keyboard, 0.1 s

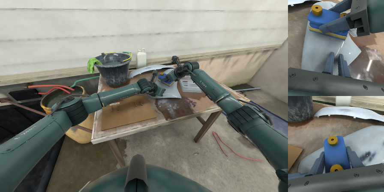R 150 333 605, -42 63 65, 72 -20 66, 55. L 119 377 516, 57 55 60, 72 1 -69, 13. Base. Camera 435, 0 64 77, 100 0 0

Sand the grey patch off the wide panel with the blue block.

R> d5 r2 w5 j1 x15 L> x1
